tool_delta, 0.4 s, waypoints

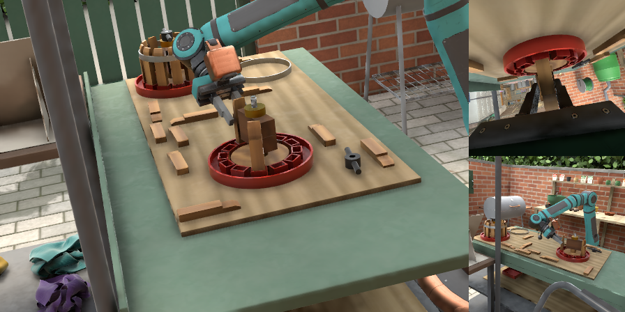R -67 615 1533, 39 49 -78, 89 0 45, 31. Base. Camera 711, -5 42 91, 99 12 0

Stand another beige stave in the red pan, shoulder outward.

R513489459503501501500 B500500500
